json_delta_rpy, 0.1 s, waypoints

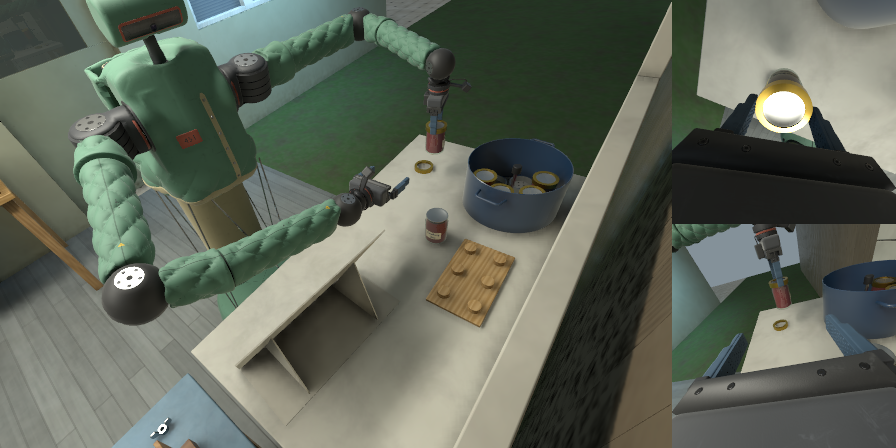R 608 335 991, -17 97 -14, 98 18 0, 110. L 535 665 980, 0 1 -100, 39 -92 -1, 71. Base. Camera 1180 -261 1621, -60 40 -70, 66 74 -14

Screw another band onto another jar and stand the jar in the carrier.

{"right": {"position": {"x": 3.8, "y": 76.9, "z": 0.1}, "rotation": {"roll": 0.1, "pitch": -0.1, "yaw": -0.1}}, "left": {"position": {"x": 20.5, "y": -36.2, "z": 25.8}, "rotation": {"roll": -0.3, "pitch": -0.1, "yaw": 34.4}, "grip": 0.56}, "base": {"forward": 0.0, "left": 0.1, "turn_left": 0.0}}
